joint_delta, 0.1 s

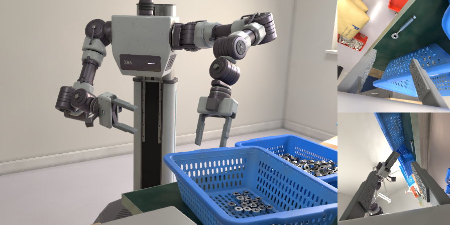R joints 29 3 -17 91 -59 -14 131, 569 129 137, 35 93 -14, -21 -7 -97, 70. L joints 107 56 -120 89 -48 -2 -76, 629 382 101, 45 -9 -89, 32 94 7, 70. Torso joints 631. Camera 1730 529 459, -94 -23 -23, -25 97 2

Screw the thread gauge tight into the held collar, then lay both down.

L515502504505481507503500
